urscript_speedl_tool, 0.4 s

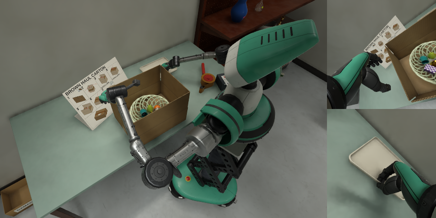R 17 1087 1163, 1 100 1, -64 -1 76, 0, tips 15 36 124, 22 50 124, 6 49 124, -10 43 56, -22 42 51. L -232 745 580, -1 100 1, 65 1 -76, 75, tips 15 -1 125, 21 -92 125, 4 -91 126, -13 -93 121, -27 -94 107. Base. Camera 1104, 0 80 60, 100 -1 0

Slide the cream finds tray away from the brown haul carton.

speedl(in_tool([-0.001, 0.002, 0.000, 0.00, 0.00, 0.00]), a=5) # right
rq_move(255) # right
set_thumb([-0.006, -0.085, 0.043]) # right
set_index([0.006, 0.030, 0.015]) # right
set_middle([0.006, 0.039, 0.024]) # right
set_ring([0.000, 0.000, 0.000]) # right
set_little([0.000, 0.000, 0.000]) # right
speedl(in_tool([0.000, 0.000, 0.000, 0.00, 0.00, 0.00]), a=5) # left
rq_move(54) # left
set_thumb([0.000, 0.000, 0.000]) # left
set_index([0.000, 0.000, 0.000]) # left
set_middle([0.000, 0.000, 0.000]) # left
set_ring([0.000, 0.000, 0.000]) # left
set_little([0.000, 0.000, 0.000]) # left
set_base([0.000, 0.000, 0.000])
